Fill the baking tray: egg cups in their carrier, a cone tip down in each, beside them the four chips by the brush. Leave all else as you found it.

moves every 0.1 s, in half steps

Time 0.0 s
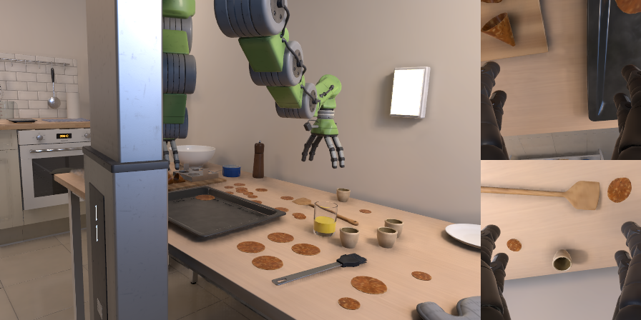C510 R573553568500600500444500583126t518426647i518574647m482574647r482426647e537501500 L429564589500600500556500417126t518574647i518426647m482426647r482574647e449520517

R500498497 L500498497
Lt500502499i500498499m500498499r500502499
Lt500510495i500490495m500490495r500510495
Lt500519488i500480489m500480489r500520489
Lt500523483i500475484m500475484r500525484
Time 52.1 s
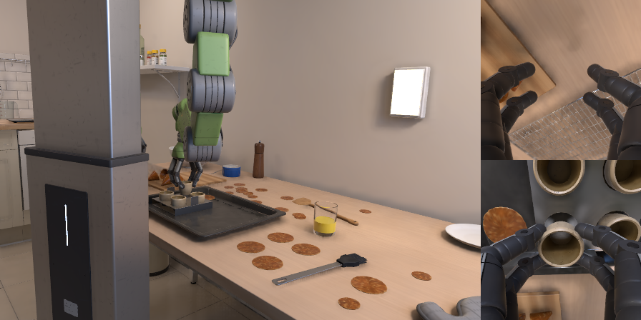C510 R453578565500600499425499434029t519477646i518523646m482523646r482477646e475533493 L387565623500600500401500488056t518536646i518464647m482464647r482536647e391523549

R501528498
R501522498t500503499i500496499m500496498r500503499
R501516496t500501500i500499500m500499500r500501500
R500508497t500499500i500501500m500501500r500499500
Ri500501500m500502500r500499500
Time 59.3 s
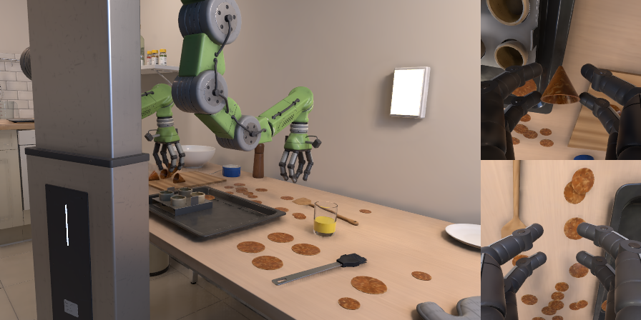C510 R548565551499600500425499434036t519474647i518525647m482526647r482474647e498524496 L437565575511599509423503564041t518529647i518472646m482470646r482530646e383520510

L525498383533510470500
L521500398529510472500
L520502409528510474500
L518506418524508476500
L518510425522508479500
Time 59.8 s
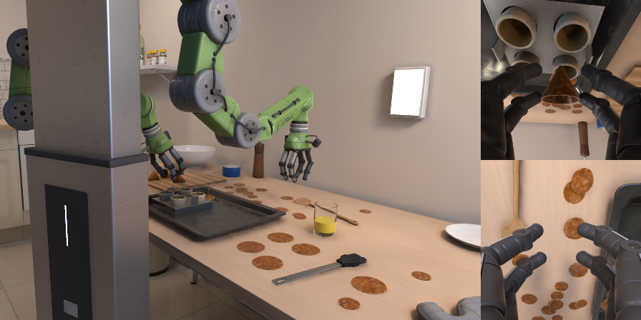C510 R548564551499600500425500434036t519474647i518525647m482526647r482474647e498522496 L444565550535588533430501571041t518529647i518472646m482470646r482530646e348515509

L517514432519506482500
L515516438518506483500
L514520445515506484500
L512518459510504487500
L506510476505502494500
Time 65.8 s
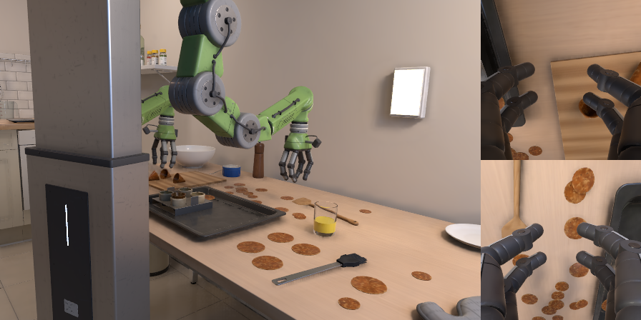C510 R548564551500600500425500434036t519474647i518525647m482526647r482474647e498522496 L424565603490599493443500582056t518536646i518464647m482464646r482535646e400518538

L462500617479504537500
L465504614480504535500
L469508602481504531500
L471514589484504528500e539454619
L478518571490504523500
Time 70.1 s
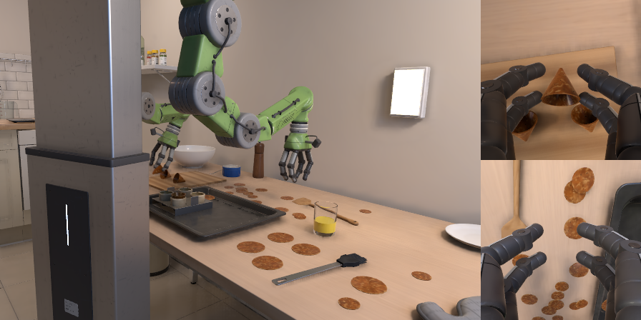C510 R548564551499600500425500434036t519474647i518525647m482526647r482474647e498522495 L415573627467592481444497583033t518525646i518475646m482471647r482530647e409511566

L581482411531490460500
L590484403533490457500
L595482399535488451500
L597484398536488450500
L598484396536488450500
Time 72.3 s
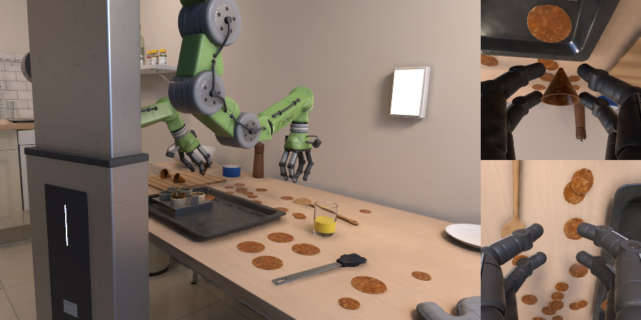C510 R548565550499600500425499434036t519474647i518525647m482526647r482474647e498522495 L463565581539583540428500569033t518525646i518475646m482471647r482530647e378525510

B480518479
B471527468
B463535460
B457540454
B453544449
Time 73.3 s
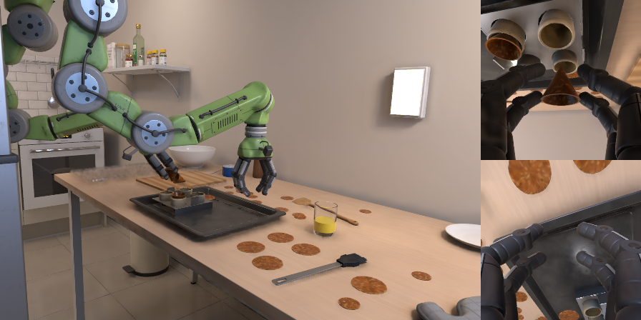C510 R508564498500600500408500460036t519474647i518525647m482526647r482474647e447522462 L437564553550583527452500588033t518525646i518475646m482471647r482530647e337525511

B475522474
B486513484
hold
hold
hold
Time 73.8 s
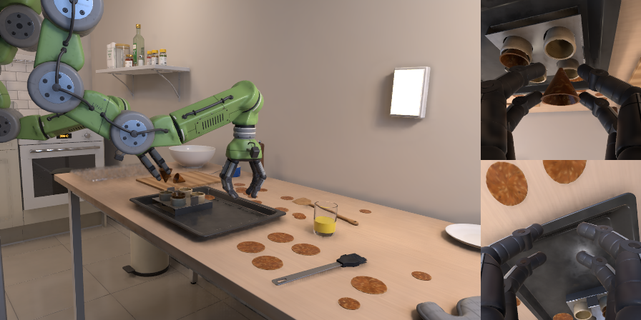C510 R503564492500600500407500463036t519474647i518525647m482526647r482474647e438522457 L434565550550583525455500590033t518525646i518475646m482471647r482530647e330525513

hold
hold
hold
hold
hold
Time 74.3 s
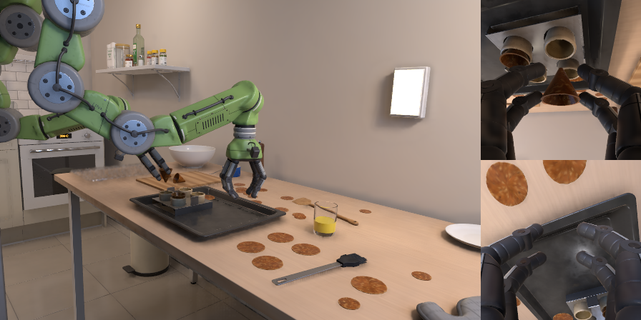C510 R503564492500600500407500463036t519474647i518525647m482526647r482474647e438522457 L434564550550583525455500589033t518525646i518475646m482471647r482530647e330525513

hold
hold
hold
hold
L495522496
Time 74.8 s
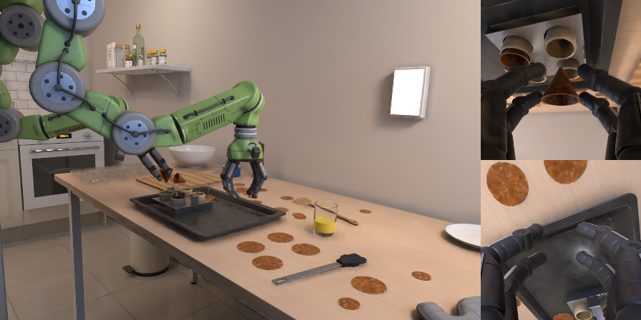C510 R503564492500600500407500463036t519474647i518525647m482526647r482474647e438522457 L434565550550583525455500589033t518525646i518475646m482471647r482530647e330525513

L495548496501500498500
L495562496
L497558498
L497548498
L497534498
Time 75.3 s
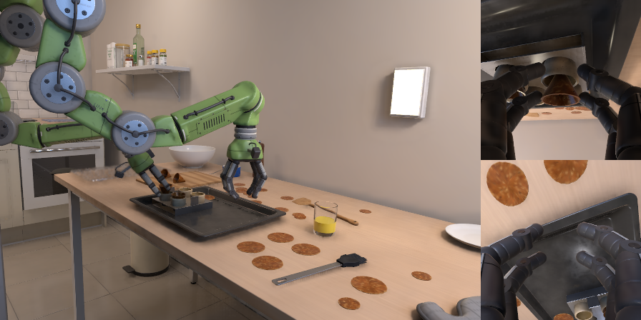C510 R503564492500600500407500463036t519474647i518525647m482526647r482474647e438522457 L434579550551582525455500589033t518525646i518475646m482471647r482530647e328527512

L497520498t500502500i500498500m500501500r500499500
L498510499t500506500i500494500m500498500r500502500
L498504499500498500500t500509500i500491500m500496500r500504500
Li500492500m500495500r500504500
hold
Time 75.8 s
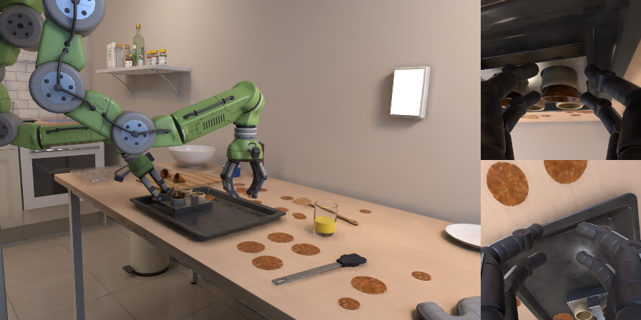C510 R503564492500600500407500463036t519474647i518525647m482526647r482474647e438522457 L434581550550582526455500589050t518533646i518467646m482467647r482533647e328528512

Lm500498500
L497496500
L499474502
L497452508t500502500i500498500m500498500r500502500
L491440541495494504500
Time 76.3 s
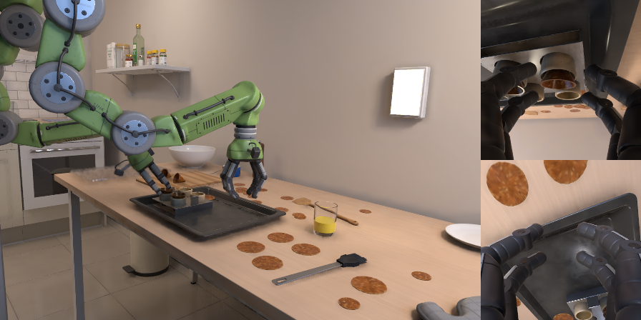C510 R503564492500600500407500463036t519474647i518525647m482526647r482474647e438522457 L433575551550582526454500589053t518535646i518466646m482465647r482534647e328527512

L482444579490488510500
L478456607489482514500
L474470619487480517500
L475480624487480517500
L473486626487480517500
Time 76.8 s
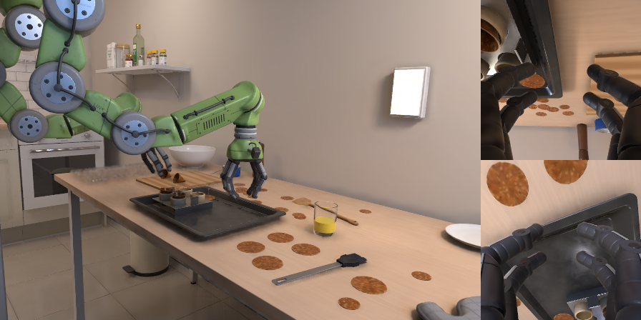C510 R503564492500600500407500463036t519474647i518525647m482526647r482474647e438522457 L427567579536591522441504581055t518536646i518465646m482464647r482535647e344525516

L471490626487480517500
L471492626487478517500
L472494625487478517500
L472496625489480517500
L472498625489480517500
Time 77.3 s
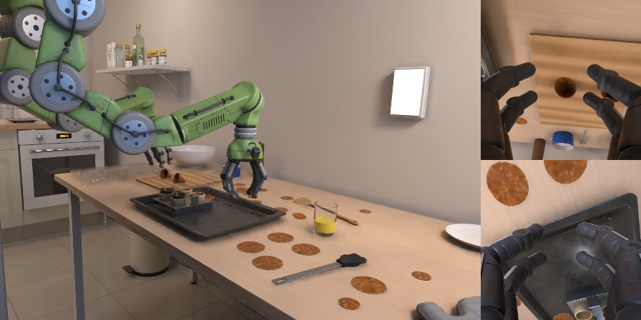C510 R503564492500600500407500463036t519474647i518525647m482526647r482474647e438522457 L420566612519597515427504569055t518536646i518465646m482464647r482535647e362519538

L472500625488480516500
L475506617488480516500
L477514608491482515500
L482520579494486511500
L486520550497490508500
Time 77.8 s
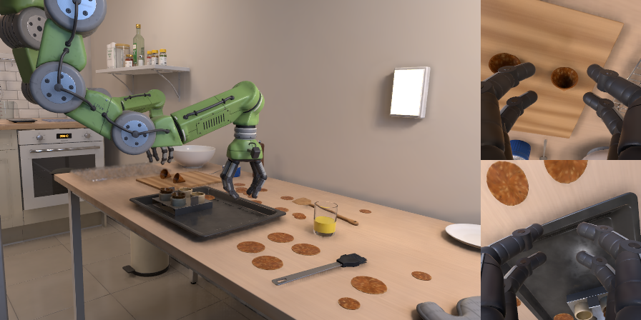C510 R503564493500600500407500463036t519474647i518525647m482526647r482474647e437522457 L414570638505600506418501557055t518536646i518465646m482464647r482535647e373508565

L494512521
hold
hold
hold
L498500499
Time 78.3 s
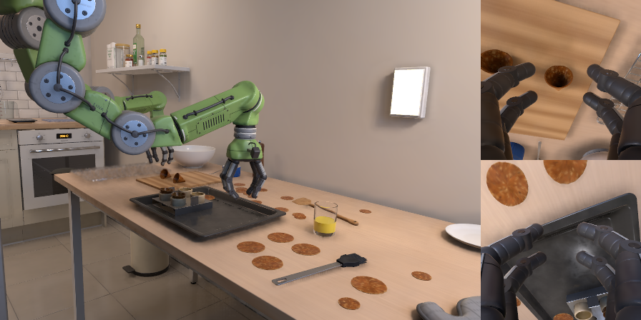C510 R503564492500600500407500463036t519474647i518525647m482526647r482474647e437522457 L413570639504600506417500556055t518536646i518465646m482464647r482535647e374506568

hold
L500500500
L501500498
L501500498
hold
hold
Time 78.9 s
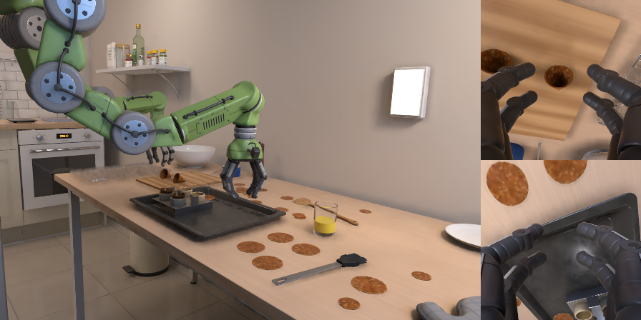C510 R503564492500600500407500463036t519474647i518525647m482526647r482474647e437522457 L413571640504600506417500556055t518536646i518465646m482464647r482535647e374506568

hold
L501528498
L503558500500502500500
L503568500
L504554501t500498500i500503500m500503500r500497500
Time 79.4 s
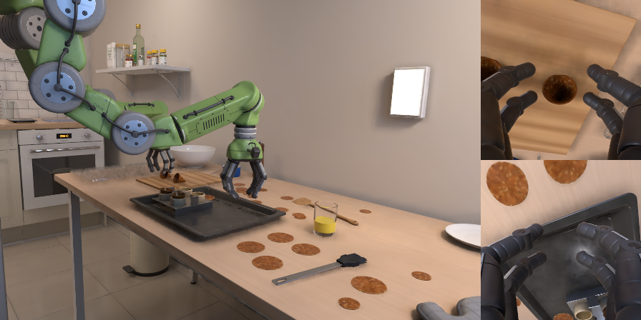C510 R503564492500600500407500463036t519474647i518525647m482526647r482474647e437522457 L414582640504600505418500557055t518536646i518465646m482464647r482535647e375508569

L501534498t500492500i500508500m500509500r500492500
L500516497t500498500i500501500m500502500r500498500
Lt500498500i500502500m500503500r500497500
Lt500499500i500503500m500503500r500497500
Lm500504500
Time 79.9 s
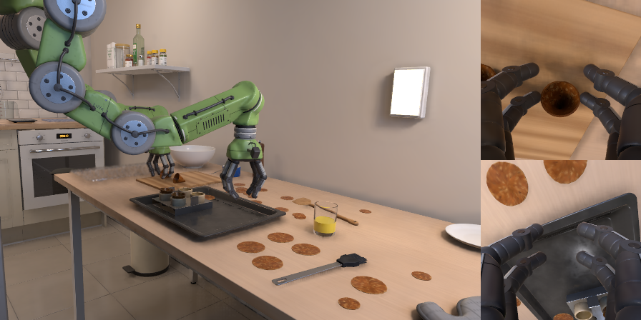C510 R503564492500600500407500463036t519474647i518525647m482526647r482474647e437522457 L414585640504600506418500557045t518531646i518470646m482469647r482531647e375510569

Lt500498500i500503500m500503500
Lm500502499
L498498499r500498499
hold
hold
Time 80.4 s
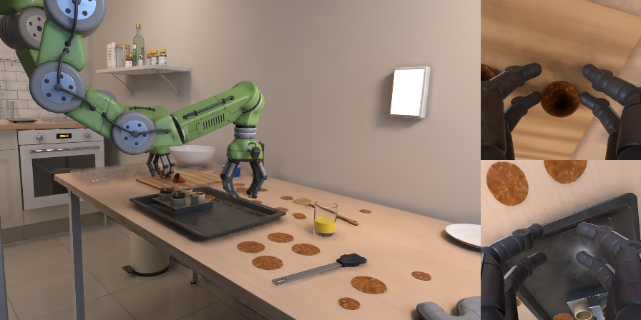C510 R503564492500600500407500463036t519474647i518525647m482526647r482474647e437522457 L414585640504600506418500557042t518530647i518471646m482470647r482530646e375510569

L500496497
Lr500498500
L500496497
hold
hold
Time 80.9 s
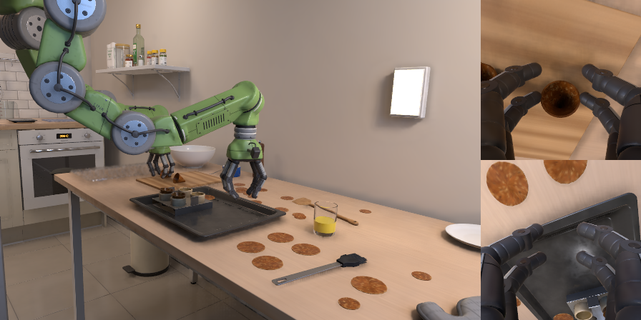C510 R503564492500600500407500463036t519474647i518525647m482526647r482474647e437522457 L415585640504600506418500557042t518530647i518471646m482470646r482530647e375509569

hold
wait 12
L497470498
L499440494
L509410482493494499500
L522400462484488501500
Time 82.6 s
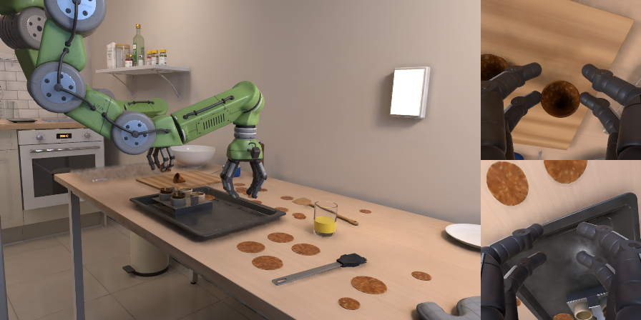C510 R503564492500600500407500463036t519474647i518525647m482526647r482474647e437522457 L415575639504600505417501555042t518530646i518471646m482470646r482530647e375507568

L539414434473480502500
L552444406462472503500
L560472392456468504500e536456505
L564488388454466505500e535478504
L564498385452464503500e532494502
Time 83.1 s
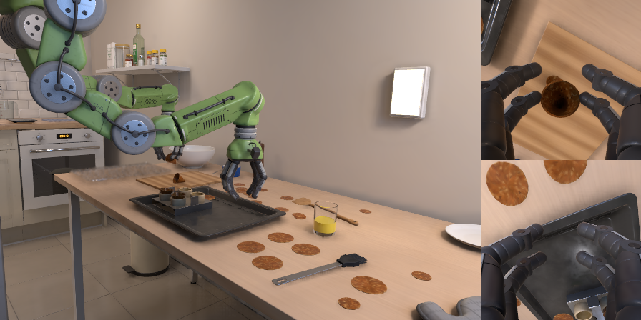C510 R503564492500600500407500463036t519474647i518525647m482526647r482474647e437522457 L428562616504597476406512532042t518530647i518471646m482470646r482530647e381497567

L564498385450464502500e527498498
L564500385450464502500e522504494
L564500385453466502500e519512489
L562500384453466502500e513522480
L562500384453464502500e508526476
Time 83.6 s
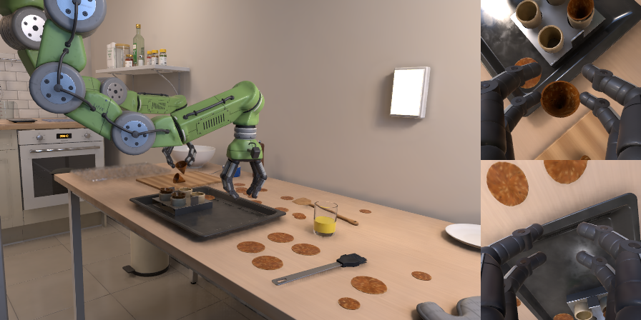C510 R503564492500600500407500463036t519474647i518525647m482526647r482474647e437522457 L446562586515580442401515496042t518530646i518471646m482470646r482530647e386499564

L561502382452464503500e505532471
L561502382452464503500e500540464
L557502390456466501500e495540461
L554500398459468501500e492536461
L541498421467474500500e493526467
